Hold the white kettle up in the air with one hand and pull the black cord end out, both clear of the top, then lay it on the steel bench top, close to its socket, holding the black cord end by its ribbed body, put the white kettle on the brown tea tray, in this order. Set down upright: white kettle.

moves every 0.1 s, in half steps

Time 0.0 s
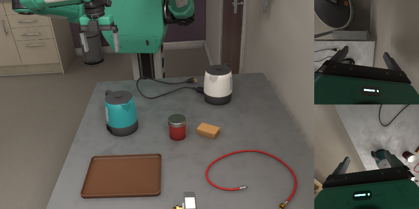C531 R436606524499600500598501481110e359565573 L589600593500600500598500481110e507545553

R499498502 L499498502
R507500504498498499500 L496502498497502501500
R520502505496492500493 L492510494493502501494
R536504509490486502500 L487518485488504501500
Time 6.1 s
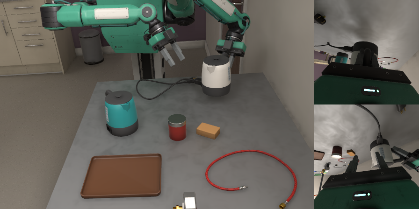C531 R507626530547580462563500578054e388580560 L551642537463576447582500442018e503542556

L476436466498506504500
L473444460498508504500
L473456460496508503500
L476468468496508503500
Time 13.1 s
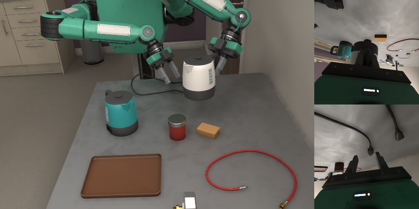C531 R500649541545579460567500574054e384588559 L532628500449575458564500423018e487543561

R426466524 L440484413496516503500e492524485
R433472523 L439484410497514501500e495524482
R449482517 L438484412497510501500e498526481
R466488510 L438484412496508503500e502528479
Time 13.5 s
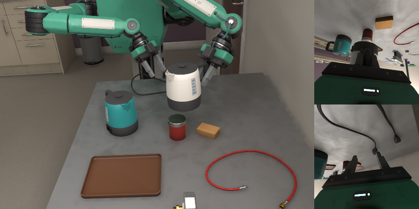C531 R486643545545580460567499575059e370583563 L518625480445575463556500417018e485548558

R484494506 L438488412496508503500e503534475
L438492412496506503500e508538470
L437500414496506503500e511544468
L437506416498506504500e517548466
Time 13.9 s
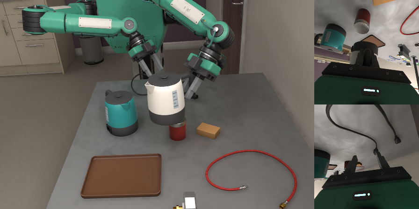C531 R484643546545580460567499575059e368583563 L504625460443575466551500414018e485556552

R498498504 L436516417499504502500e520556463
L437524420497504501500e521564461
L438534425e526572457
L441544429
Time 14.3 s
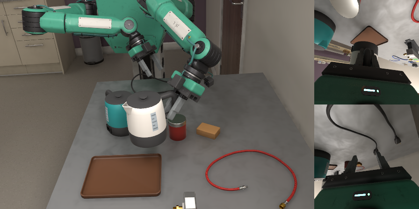C531 R484643546545580460567499574059e368583564 L489631442442575468548500412018e489569545

L448554439496500503500e524594460
L457562450496502503500
L469562467
L483552480
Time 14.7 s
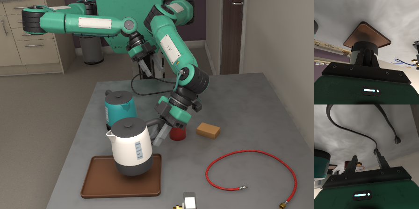C531 R484643546545580460567499574059e368583564 L479645431441575469547500412018e493587538

L495536493
L498526499
L499518502
L501514503499500502500
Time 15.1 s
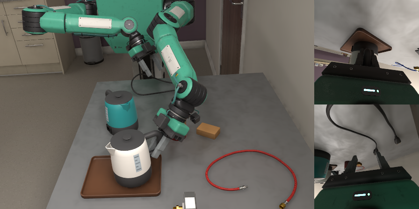C531 R484643546545580460567499575059e368583564 L478653429441574468547500412018e495593537

L501506503
L501506503
hold
hold
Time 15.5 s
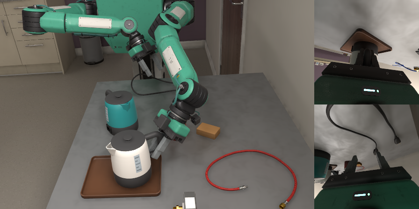C531 R484643546545580460567499575059e368583564 L478653429440573468547501412018e496594536

hold
hold
R502498501
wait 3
L501508503500500496527
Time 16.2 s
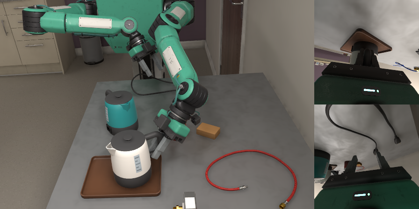C531 R484643546545580460567499575059e368583563 L478653429440573468547501412018e496594536

hold
hold
hold
R498498504 L503488508500500500507
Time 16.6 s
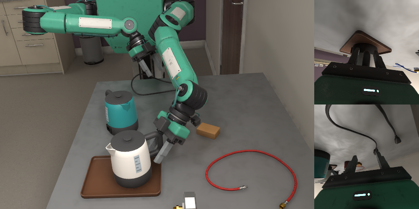C531 R484643546545580460567499575059e368583563 L478655429441575469547500412045e496594536

L512478512
L525466517500500500516
L535452524
L544438528
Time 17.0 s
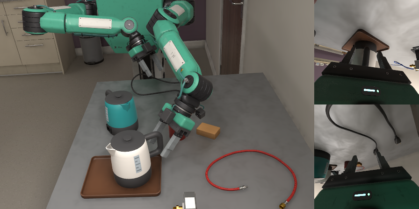C531 R484643546545580460567499575059e368583563 L483648432441574469547500412068e494587538

L551428532
L553430528500500500500
L549440524
L537454516500500500503
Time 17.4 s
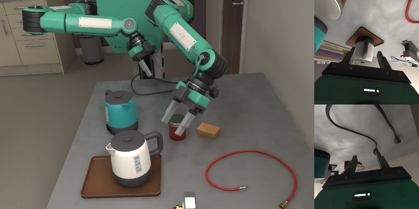C531 R484643546545580460567499575059e368583563 L494634437441574468547500412068e495576540

L526466510
L514482507
L506492505
hold
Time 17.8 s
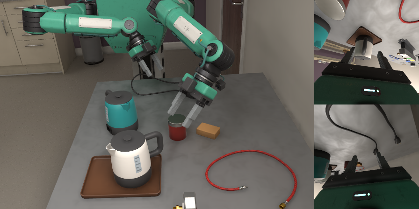C531 R484643546545580460567499575059e368583563 L498630438441574468547500412071e496574541

hold
hold
hold
hold
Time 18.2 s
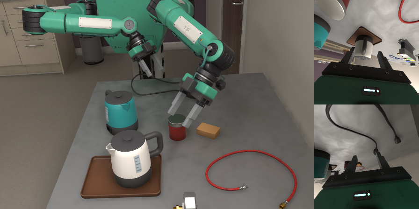C531 R484643546545580460567499575059e368583563 L498630438441574468547500412071e496573541

hold
hold
hold
hold
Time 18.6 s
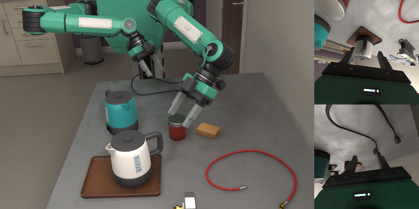C531 R484643546545580460567499575059e368583563 L498630438441574468547500412071e496573541

done
